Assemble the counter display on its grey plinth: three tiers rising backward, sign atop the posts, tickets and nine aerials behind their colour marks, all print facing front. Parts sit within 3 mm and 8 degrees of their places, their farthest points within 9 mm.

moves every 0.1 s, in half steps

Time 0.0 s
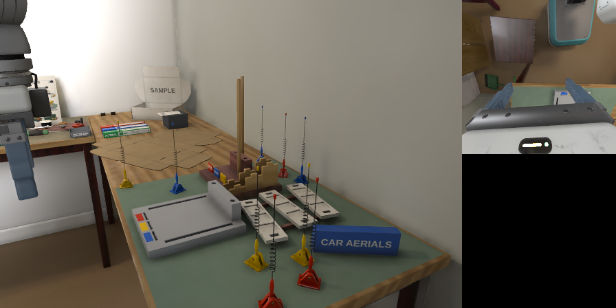C519 R429546354500600499448501585110e353446390

R500500500500500500460
R506498508500500500460
R515496519500500500460
R533498542500500500460
R551506564501500498460
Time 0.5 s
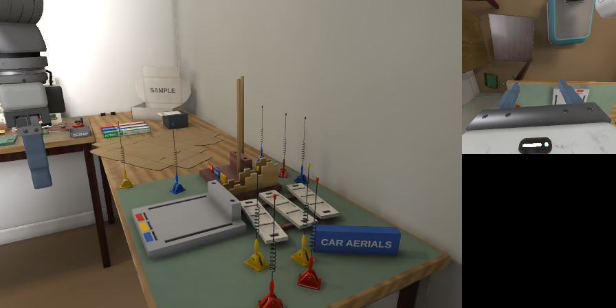C519 R433546359500600499448501585077e355446390

R566514584503502497460
R573518593504502495460
R575522595504502495460
R575524595504502495464
R574524597504504493500
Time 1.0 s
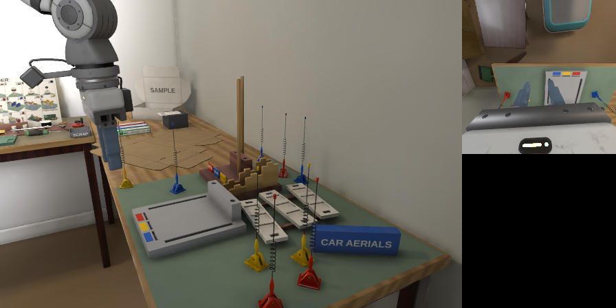C519 R451551382504600501449501586032e366449394

R577524596504504493500
R577524596504502493500
R575526595504502493500
R575526595504504493500
R575526595504504493500
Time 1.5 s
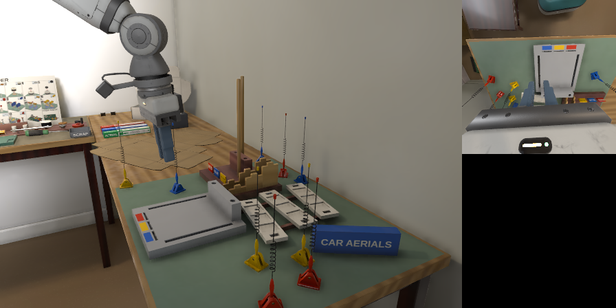C519 R470557406509599504452501588018e380456401

R577528594504502493500
R575528593504502493500
R575526593504502493500
R575526595504504493500
R575528595504504493500
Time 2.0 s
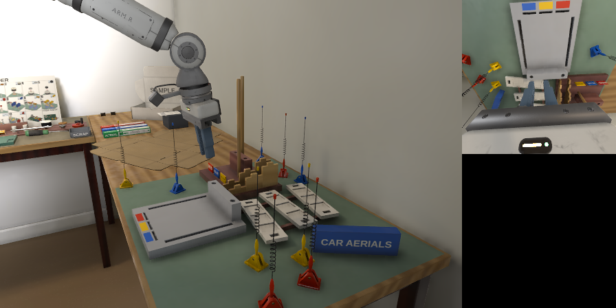C519 R489564430515599507454501589018e395467411

R575528595504502493500
R575528593505502491500
R575530593505502491500
R573530593504502493500
R573532593504502495500
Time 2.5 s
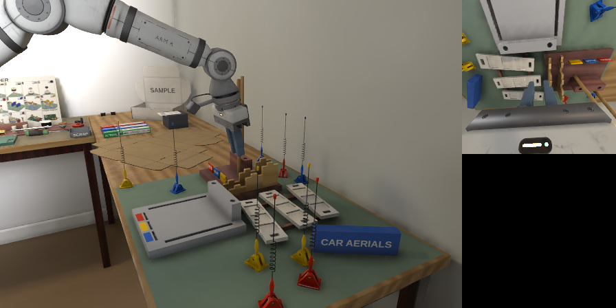C519 R507571454520597510456500590018e408485423

R568532584504502495500
R561530572
R546524554
R531522535501500498500
R515514519
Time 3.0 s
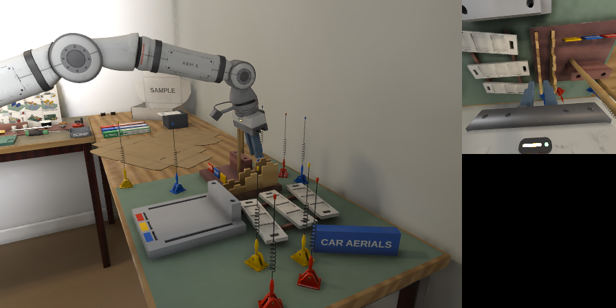C519 R519578468522597511456500590018e418508432

hold
R500500500
R501500498
hold
hold
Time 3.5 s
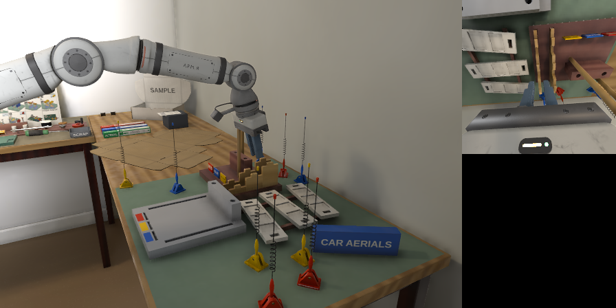C519 R519579469522597511456500590018e419510432

R507508504
R514516509498502499500
R512524508
R505528504
R501544498501500498500
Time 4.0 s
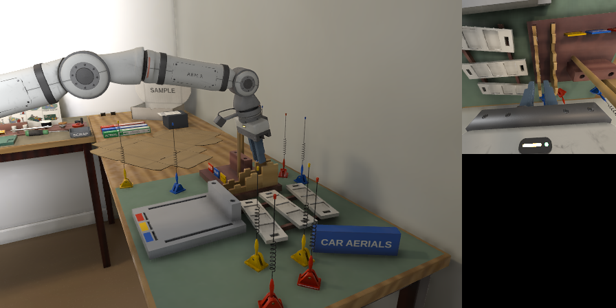C519 R521584470523597510457501590018e421517434

R501566498
R500576500
R500572500
R500554500
R500538500
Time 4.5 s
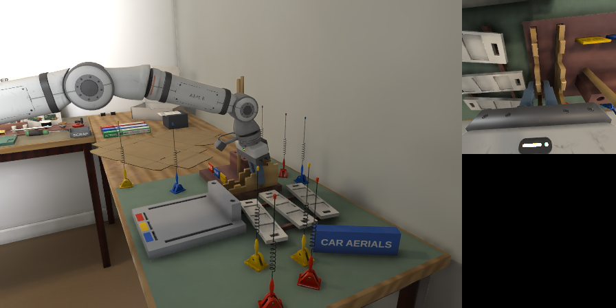C519 R521600470523597510457501590018e422523434

R500518500
hold
hold
hold
R500500500500500500482
hold
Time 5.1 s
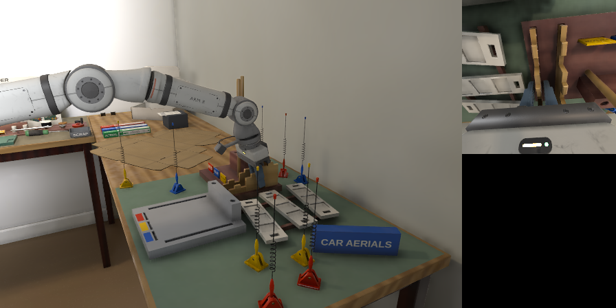C519 R522602470523597510457501590014e422525434

hold
hold
hold
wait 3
R498484499
R498466499
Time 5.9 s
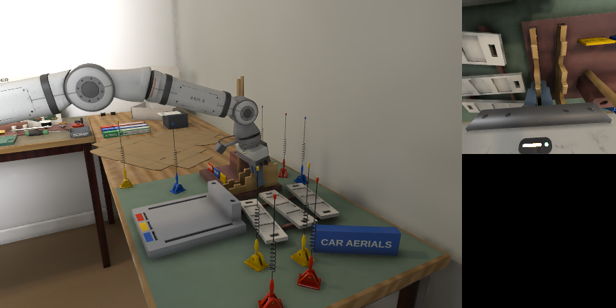C519 R521600470523597510457501590007e422524434

R495446494
R494440487
R486440477
R479444468
R472452457
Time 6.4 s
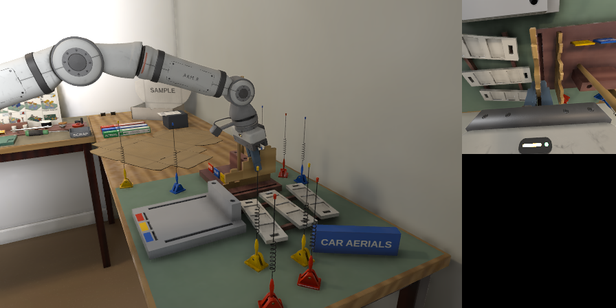C519 R518586465523597510457501590007e419510431

R466458449
R457468436
R450474425
R443482415
R439488407
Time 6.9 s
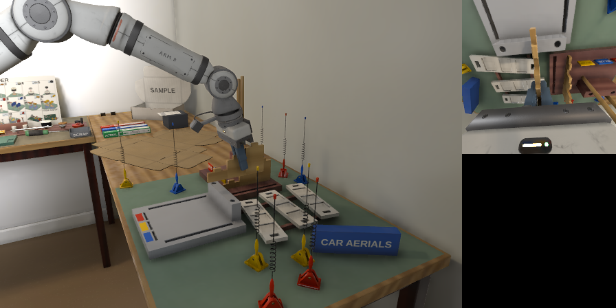C519 R508580450524597510457501590007e411488422

R437494402
R437498402
R439500403
R440500405
R446500413
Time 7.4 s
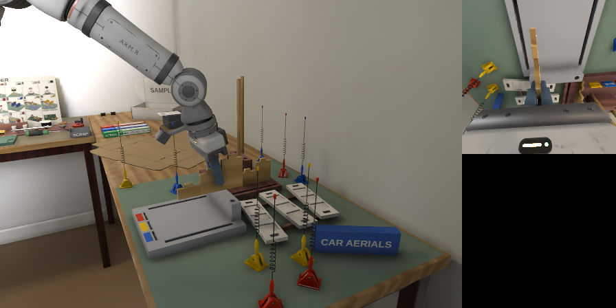C519 R491580423523597510457501590007e401473410

R454502427
R470506449
R484510465
R495526482
R501546490
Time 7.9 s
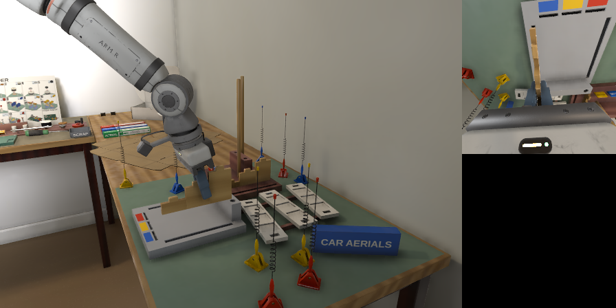C519 R486583413523597510457501590007e398470404

R503564497
R503568499
R500556500
R500536500
R500518500
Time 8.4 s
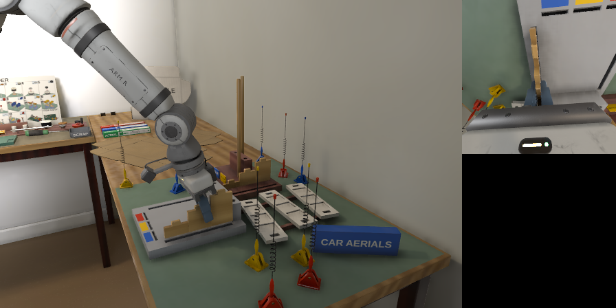C519 R486597413523597510457501590007e405476404

hold
hold
hold
R499500502
R501502503
R501506503
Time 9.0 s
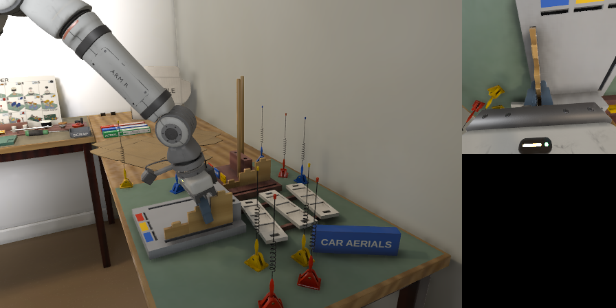C519 R486598413523597510457501590007e405477404

R500510500
R500512500
R500510500
R500510500
R500512500
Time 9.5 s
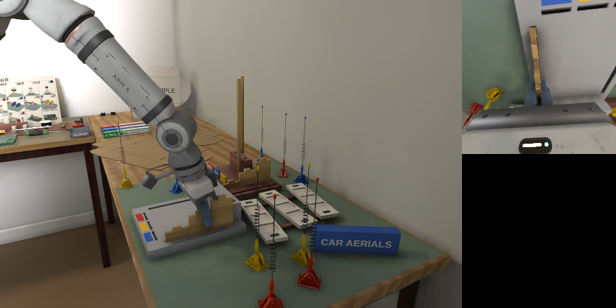C519 R487600413523597510457501590007e406478404

R498514499
R500514500
R500514500
R500516500
R500514500
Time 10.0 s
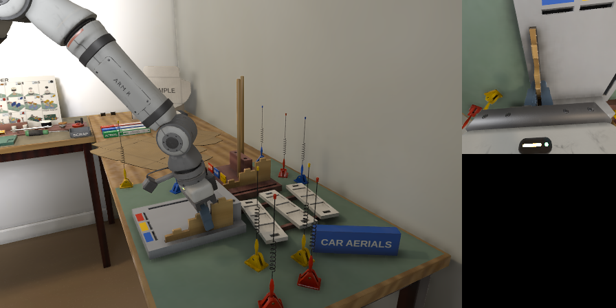C519 R487602413523597510457501590007e407480404

R500500500
hold
hold
hold
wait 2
R500500500500500500512
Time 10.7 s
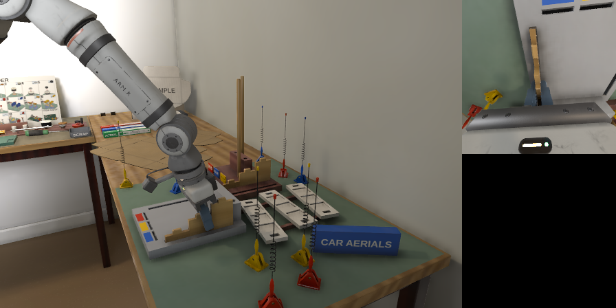C519 R487602413523597510457501590007e407480404

hold
hold
hold
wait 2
R500484500
R498468499
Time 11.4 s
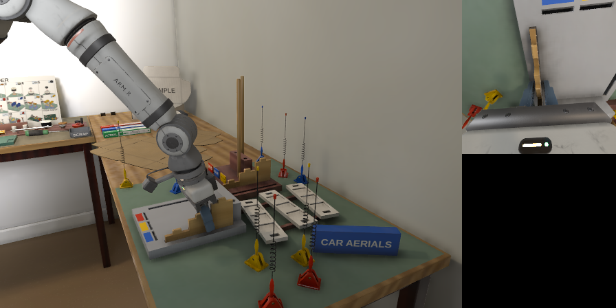C519 R487601413523597510457501590019e407479404

R498450499
R498442499
R500438500
R502438501
R501446503
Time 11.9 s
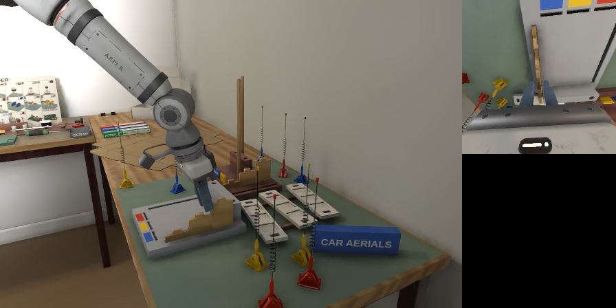C519 R486587413523597510457501590019e401472404

R503456509
R509468530
R518482556499500502500
R526494584499500504500
R531500602498500506500
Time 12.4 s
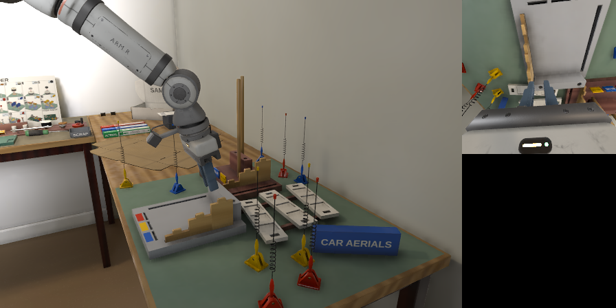C519 R490580423522597510457501590019e400472409

R534504611498500506500
R534508611496500505500
R534510611498500506500
R534510611498500506500
R534512610499500504500
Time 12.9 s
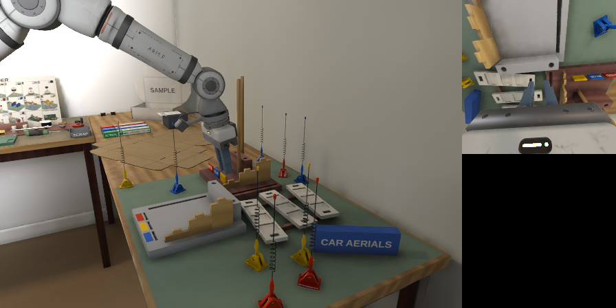C519 R498582451517598507457501590019e408484424

R533516607499500504500
R529518595499500504500
R522520576
R515520551
R509518530500500500500
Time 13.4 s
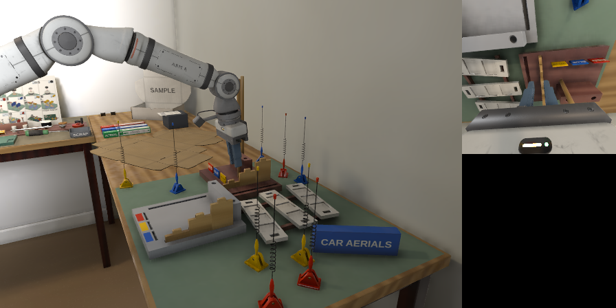C519 R505587472514599506457501590019e414501435

R505512512
hold
hold
R500498500
hold
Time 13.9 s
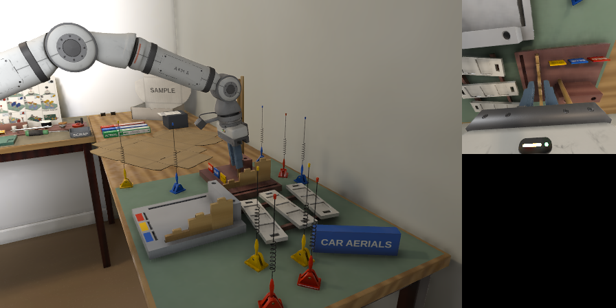C519 R505588474514599506457501590019e415504436

hold
R498510499
R500524500
R500538500
R500546500
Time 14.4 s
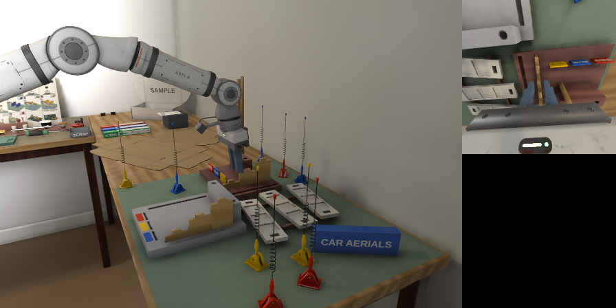C519 R505592474514599506457501590019e415506437

R500546500
R500544500
R500534500
R498524499
R500512500
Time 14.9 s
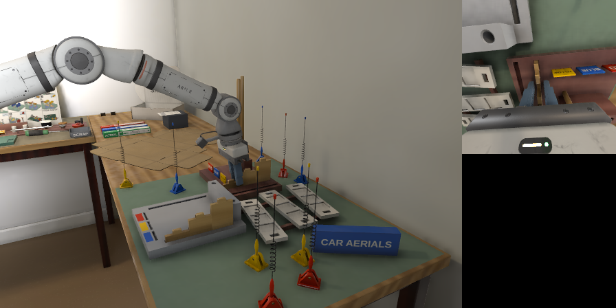C519 R505602474514599506457501590019e417510438

hold
hold
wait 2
R500498500500500500481
hold
hold
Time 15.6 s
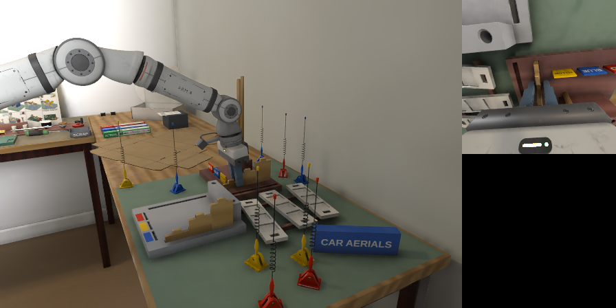C519 R505602474514599506457501590015e417511438

hold
R498500499
hold
hold
R500500500
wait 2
R500484500
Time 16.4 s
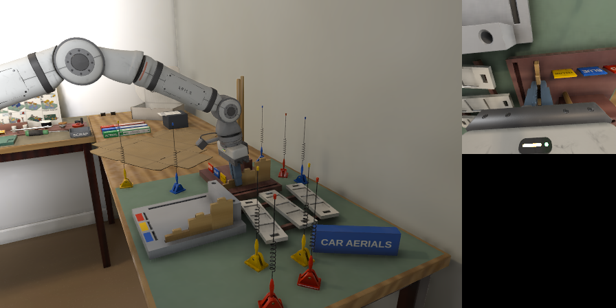C519 R505602474514599506457501590007e417511438

R498468499
R487456496
R470456488
R442452477
R417450470
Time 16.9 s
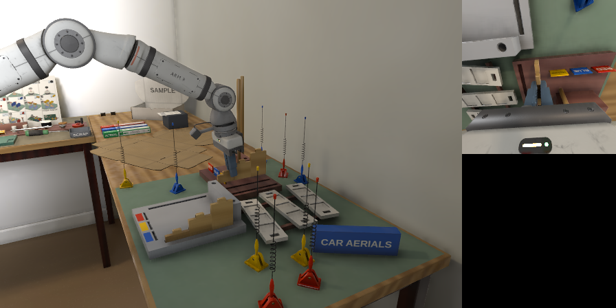C519 R500593472514599506457501590007e412499436

R398452463
R395456460
R395462454
R396464450
R404468444
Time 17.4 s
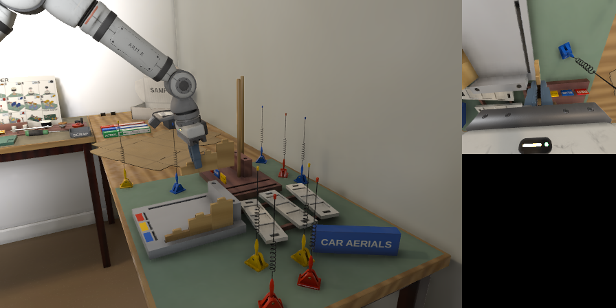C519 R474583462515599506457501590007e395472429

R418474442
R437488440
R452506445
R468530454
R477550467
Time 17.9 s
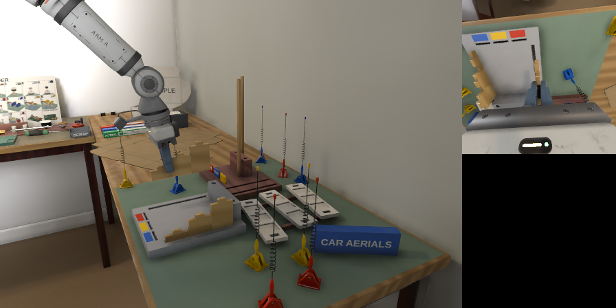C519 R459582448514599506457501590007e386462421

R486568479
R492572487
R495558494
R498538499
R498518499
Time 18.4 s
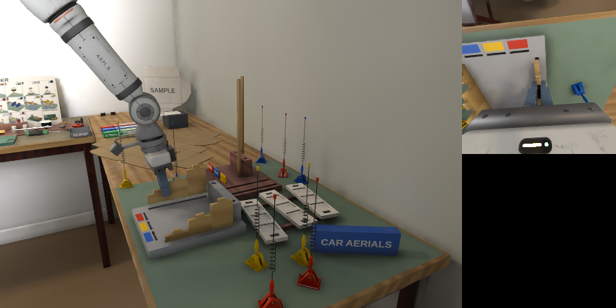C519 R457597445514599506457501590007e392467422

hold
hold
hold
R500502500
R502504501
R502508501
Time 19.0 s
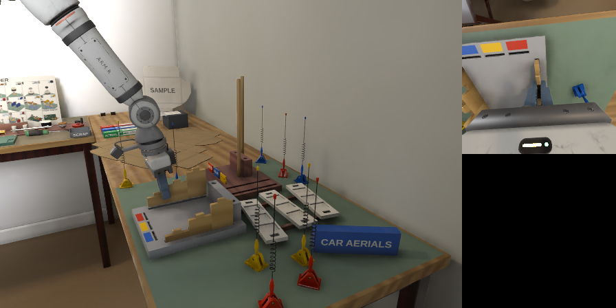C519 R457598445514599506457501590007e393468423

R502510501
R500510500
R500510500
R500510500
R500512500
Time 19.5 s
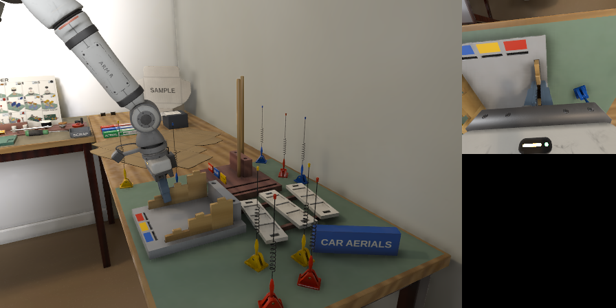C519 R457601445514599506457501590007e395470423

R500512500
R498514499
R498516499
R500516500
R500500500500500500500
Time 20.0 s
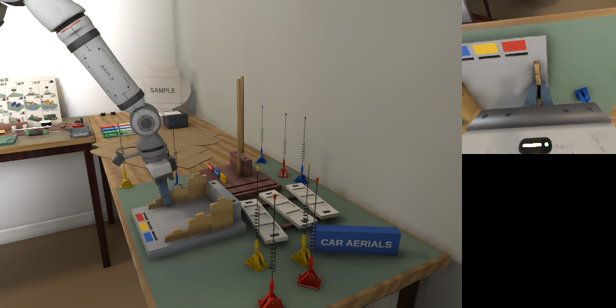C519 R457603445514599506457501590007e396471424

hold
hold
hold
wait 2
R500500500500500500512
hold
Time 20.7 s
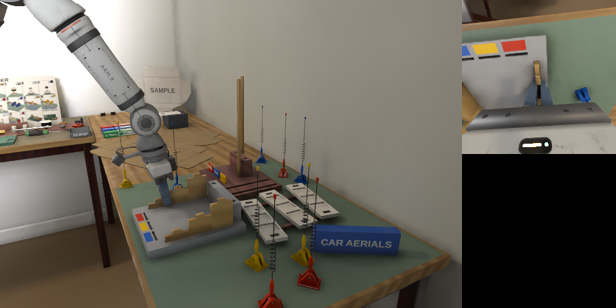C519 R457603445514599506457501590007e396471424

hold
hold
hold
hold
R500478500
R500454500
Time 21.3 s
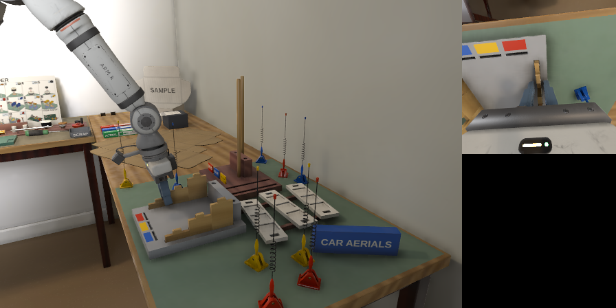C519 R457600445514599506457501590019e395470423

R500424500
R498410499
R500416500
R500438500
R500468500
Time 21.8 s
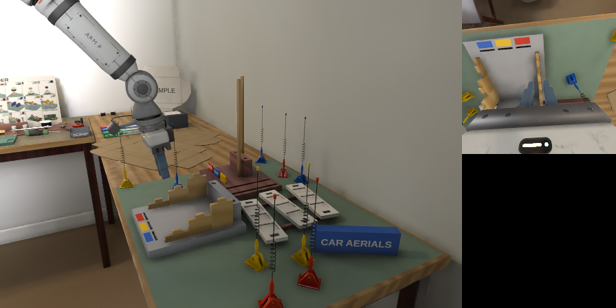C519 R457582445515599506457501590019e385461420

R500488500
R500498500
hold
hold
R504490493500498500500
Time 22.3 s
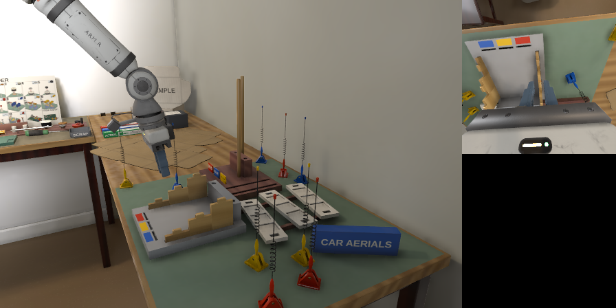C519 R457582445514599506457501590019e384461420

R509480484500492500500
R517472472501480498500
R522476465501470498500
R525478462500462500500
R524482464500460500500
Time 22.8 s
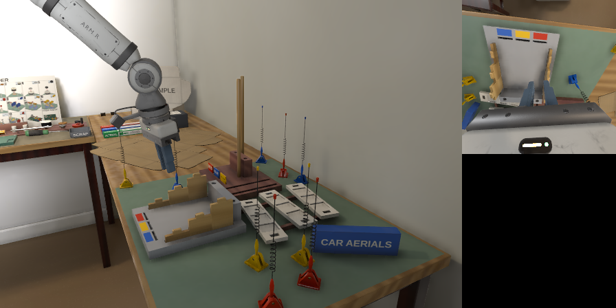C519 R462576438513599509438501578019e384460415

R521484467500460500500
R519486466503460499500
R522486465503460499500
R522488465501460498500
R522488465501460498500
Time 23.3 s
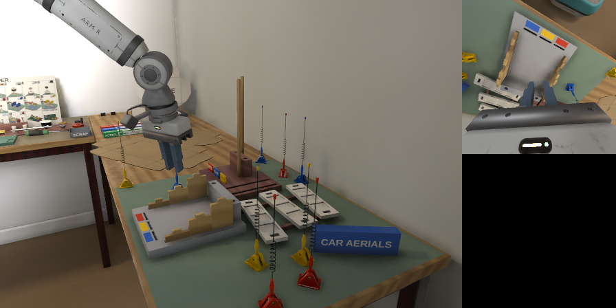C519 R467572429510599514415501553019e386460410

R521488467500458500500
R520488464502458501500
R522488465503460499500
R520488464501460498500
R520490462500460500500
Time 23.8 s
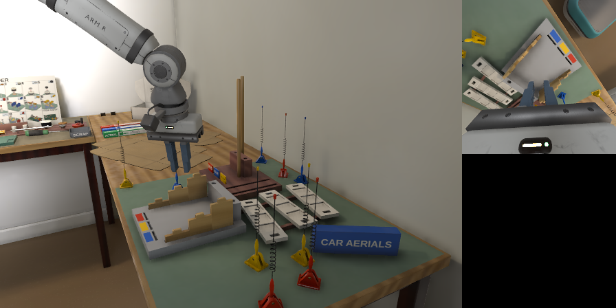C519 R472569420504598517402501520019e390463405

R522490465500460500500
R522490463502460501500
R522490465503460499500
R522492463503460499500
R523494459500462500500
